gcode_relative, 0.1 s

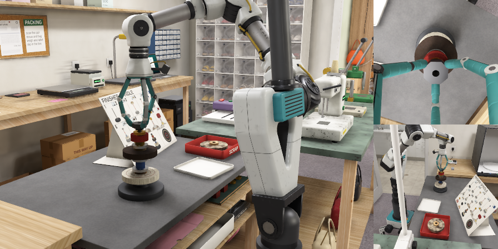R 462 48 232, 0 0 -100, -3 100 0, 36, tips 0 -23 198, 19 13 198, -25 14 199. Base. Camera -404 931 519, 60 -77 -23, -79 -61 0

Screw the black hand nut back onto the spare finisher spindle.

G91 G1 X0.4 Y0.5 Z0.0 A0.0 B0.1 C-2.3 S21.8
